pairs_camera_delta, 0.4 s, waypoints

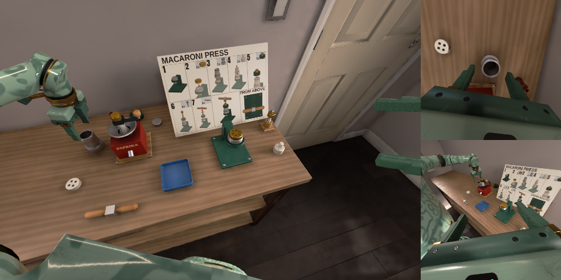R 276 -16 266, -83 -14 54, 44 -75 49, 110. L -441 -40 578, -20 61 77, -6 -79 61, 68. Base. Camera 1382, 0 -62 -78

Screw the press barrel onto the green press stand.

R: position x=+0 y=+0 z=+0 | L: position x=-3 y=+29 z=+42 rotation rx=+0.6 ry=+8.7 rz=-7.0 | base forward=+0 left=+0 turn_left=+0.0
